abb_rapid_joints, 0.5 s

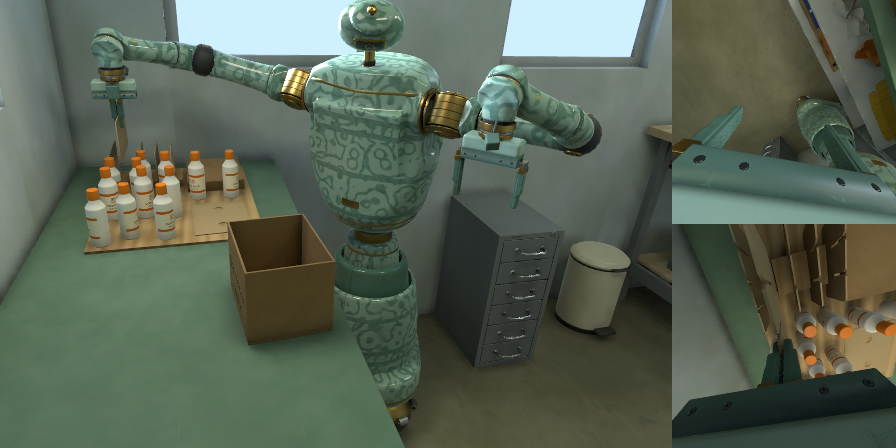R joints 137 70 -119 67 -126 125 -99, 478 -585 232, 0 -1 -100, -76 65 -1, 2. L joints 128 89 -92 118 161 -146 90, 358 439 238, 0 0 -100, 0 -100 0, 110. Torso joints 262. Base. Camera 1335 709 617, -76 -49 -43, -55 83 4
T_ROB_R: MoveAbsJ [137.4,70.5,-118.5,67.2,-126.0,124.7,-98.6], vmax, fine, tool0;
T_ROB_R: g_MoveTo 2.1;
T_ROB_L: MoveAbsJ [128.3,89.4,-92.2,118.4,161.4,-146.1,90.2], vmax, fine, tool0;
T_ROB_L: g_MoveTo 110.0;
Set_torso [261.6];
Set_base [0.0,0.0,0.0];

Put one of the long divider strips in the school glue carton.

T_ROB_R: MoveAbsJ [139.1,58.4,-117.1,68.5,-121.2,129.2,-87.6], vmax, fine, tool0;
T_ROB_R: g_MoveTo 0.0;
T_ROB_L: MoveAbsJ [128.2,89.4,-92.2,118.4,161.4,-146.0,90.1], vmax, fine, tool0;
Set_base [0.2,0.0,0.0];
